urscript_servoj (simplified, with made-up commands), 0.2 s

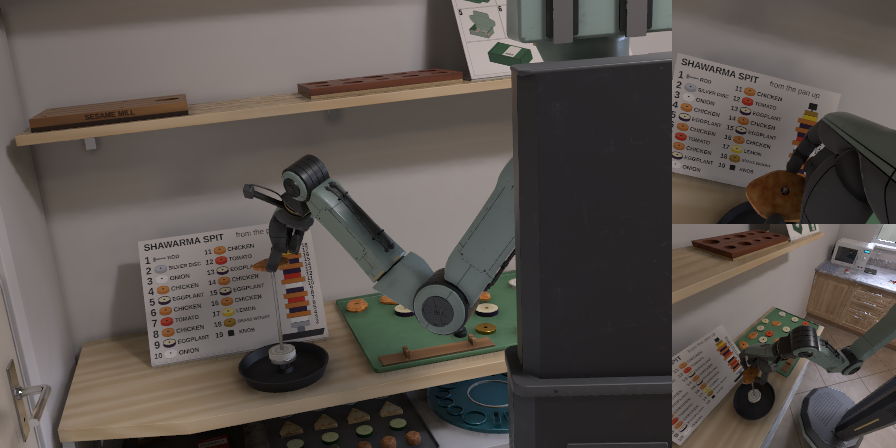R joints -70 27 109 -25 -101 59, 359 565 1132, -3 36 -93, 100 9 0, 33, tips 21 21 134, 21 91 135, 8 54 77, -13 51 68. Torso joints 748. Base. Camera -1034 226 1617, 95 13 -28, 11 -99 -9
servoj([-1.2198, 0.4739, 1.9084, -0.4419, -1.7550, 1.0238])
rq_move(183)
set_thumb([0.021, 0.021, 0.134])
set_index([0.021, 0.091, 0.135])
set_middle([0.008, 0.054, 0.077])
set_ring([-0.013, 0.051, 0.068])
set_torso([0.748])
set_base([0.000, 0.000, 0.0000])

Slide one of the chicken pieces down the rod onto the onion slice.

servoj([-1.2235, 0.4720, 1.8934, -0.4429, -1.7416, 1.0329])
rq_move(216)
set_thumb([0.021, 0.024, 0.134])
set_index([0.022, 0.087, 0.134])
set_middle([0.008, 0.053, 0.077])
set_base([0.000, 0.000, 0.0001])
